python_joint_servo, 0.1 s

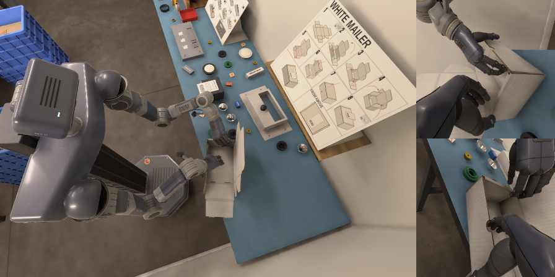R joints -2 21 -26 105 10 -90 -18, 453 -30 832, 6 -19 -98, 69 72 -9, 96, tips 15 -12 123, 21 106 124, 4 107 125, -13 107 122, -28 104 102. L joints 16 28 -14 96 53 -87 -98, 540 101 894, 62 -15 -77, 15 99 -7, 28, tips 15 -25 124, 21 -68 125, 4 -68 125, -12 -69 122, -27 -71 109. Torso joints 534. Base. Camera 459 -272 1824, -1 38 -93, 100 -3 -2
right.servo_j([-0.042, 0.362, -0.448, 1.835, 0.173, -1.577, -0.310])
right.gripper.move(0.096)
right.move_thumb(0.015, -0.012, 0.123)
right.move_index(0.021, 0.106, 0.124)
right.move_middle(0.004, 0.107, 0.125)
right.move_ring(-0.013, 0.107, 0.122)
right.move_little(-0.028, 0.104, 0.102)
left.servo_j([0.285, 0.481, -0.253, 1.672, 0.924, -1.525, -1.702])
left.gripper.move(0.028)
left.move_thumb(0.015, -0.025, 0.124)
left.move_index(0.021, -0.068, 0.125)
left.move_middle(0.004, -0.068, 0.125)
left.move_ring(-0.012, -0.069, 0.122)
left.move_little(-0.027, -0.071, 0.109)
torso.move(0.534)
base.move(0.000, 0.000, 0.000)

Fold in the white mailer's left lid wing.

left.servo_j([0.285, 0.483, -0.252, 1.673, 0.925, -1.529, -1.698])
left.gripper.move(0.029)
